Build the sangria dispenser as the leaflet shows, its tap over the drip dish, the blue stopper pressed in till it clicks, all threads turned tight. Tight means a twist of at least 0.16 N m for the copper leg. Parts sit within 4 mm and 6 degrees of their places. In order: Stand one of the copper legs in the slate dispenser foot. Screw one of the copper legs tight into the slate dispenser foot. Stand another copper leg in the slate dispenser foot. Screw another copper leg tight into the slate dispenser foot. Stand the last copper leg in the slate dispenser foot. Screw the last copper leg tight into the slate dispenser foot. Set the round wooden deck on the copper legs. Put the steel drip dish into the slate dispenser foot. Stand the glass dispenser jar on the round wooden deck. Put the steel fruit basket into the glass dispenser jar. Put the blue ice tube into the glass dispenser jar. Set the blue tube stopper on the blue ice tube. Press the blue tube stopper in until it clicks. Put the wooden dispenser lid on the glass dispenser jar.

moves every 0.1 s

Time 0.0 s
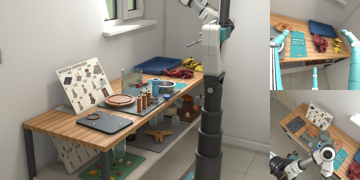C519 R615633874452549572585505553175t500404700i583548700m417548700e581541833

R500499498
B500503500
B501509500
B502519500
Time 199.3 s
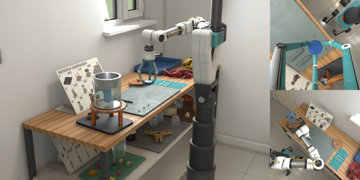C519 R521670776500600500478500403041t500475698i523514699m476514699e598588823

R461461455e446481488
R461461456
R461461455
R460461456
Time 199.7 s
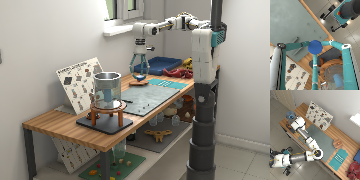C519 R508658762500600500478500403041t500475698i523514699m476514699e579582818

R460460455
R461461455e452477473
R460461455t500521494m532482488
R460463455
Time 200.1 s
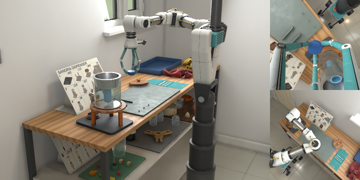C519 R494645747500600500478500403041t500475698i523514699m476514699e562575808

R459464454
R458469452
R457476450
R455484449e457491453
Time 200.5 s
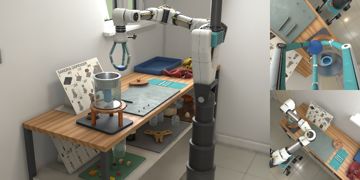C519 R482636734501600500478500403041t500475698i523514699m476515699e546569795

R454492448e458493449
R458496453
R466499461
R477499473
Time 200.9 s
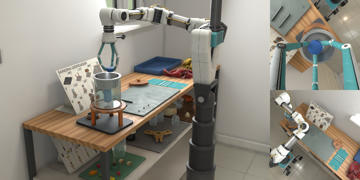C519 R466633717501600500478500403041t500475698i523514699m476515699e533567778

hold
hold
hold
Ri468484487m531481487
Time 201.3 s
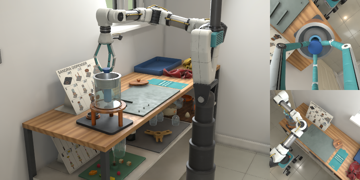C519 R463633713500600500478500403041t500475698i523514699m476515699e531567775

hold
R500501498
R500508498
R500517498i470483488m532483487
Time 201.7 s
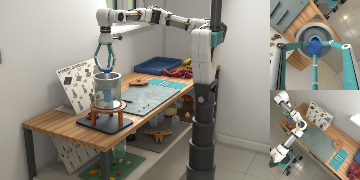C519 R463634714500600500478500403041t500475698i522515699m476514699e531568775

R500526498
R500531498
R500528498
R500522498
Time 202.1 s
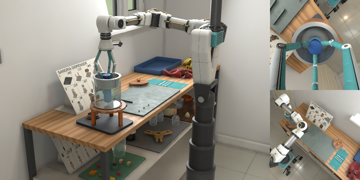C519 R463643713500600500478500403041t500475698i523514699m476514699e530573775

R500515498e499506500
R501511498
hold
hold
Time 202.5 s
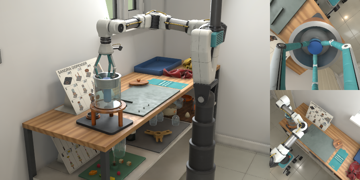C519 R462647713500600500478500403041t500475698i523514699m476514699e530575776

hold
Rt500510497i484492495m516491495
Rt500499500i500500501m500500501
Ri501500500m499500500
Rt500499500i501501500m499501500
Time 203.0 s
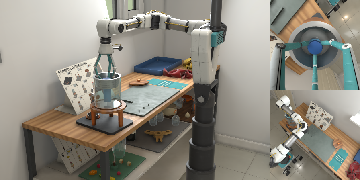C519 R462647713500600500478500403045t500472698i525515699m474515699e530575776

Rt500499500i501501500m499501500
Rt500498500i502501500m499501500
Ri502501500m499501500
Rm499501500
R500498499m498501500
R500493499
R501488499m499501500
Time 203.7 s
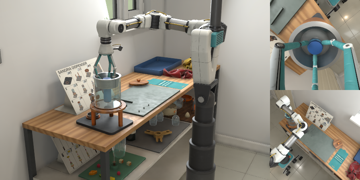C519 R463647713500600500478500403050t500470698i527516699m472516699e530575776

R501483499t500499500i501500500
R502484498t500498500
R501489498t500498501m500500501
hold
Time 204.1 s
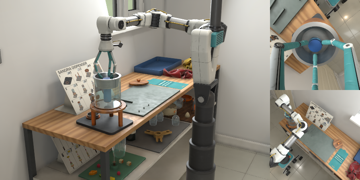C519 R463643713500600500478500403052t500468699i527516699m472517699e531572776

Rt500499501
Ri501500500
hold
Rt500503500i498499501m503498500
R500499498t500509500i493496501m507495500
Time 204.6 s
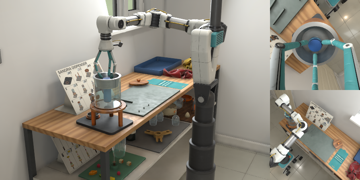C519 R463642713500600500478500403049t500469700i527515700m474516700e530572775

R500498497t500512500i490494500m511493500
Rt500512500i489494500m511494500
Rt500503499i495497499m504498499
Rt500508498i490494497m509495497
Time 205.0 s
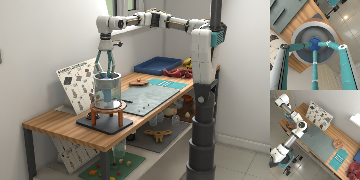C519 R463642713500600500478500403024t500481699i515509699m485509699e530572775

R501500498t500501500i499500500m500499500
R500501498t500503499i496498499m504497499
R501502498t500499501i502501501m499501501
Rt500502500i497498500m503499500
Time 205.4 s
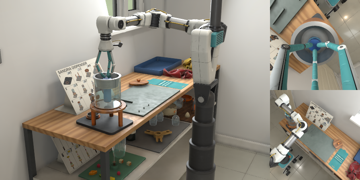C519 R463643713500600500478500403016t500485699i512507699m488507699e530572775

Rt500506499i493496498m507496498
Rt500500501i501501501m499501501
Rt500497501
Rm495503502
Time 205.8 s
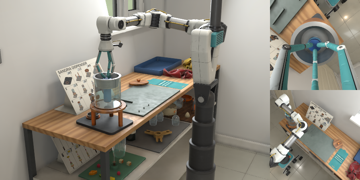C519 R463643713500600500478500403016t500485699i512507699m488507699e530573775

hold
R500501499i501500500
R500504499
R500506498
R500507498
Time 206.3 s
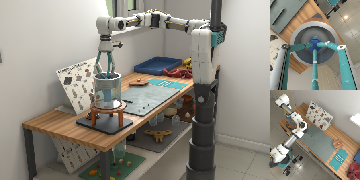C519 R462643713500600500478500403018t500484699i513507699m487508699e530573775

R501509498
R501512499
R501514499
R500517499i499500500m500499500
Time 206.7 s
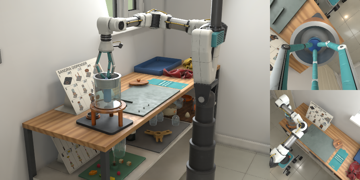C519 R462644713499600500478500403018t500485699i513508699m487508699e530574775

R500517499t500504499i494497498m506496498
Rt500508498i489494497m511493497
Rt500510497i486492496m513492496
hold
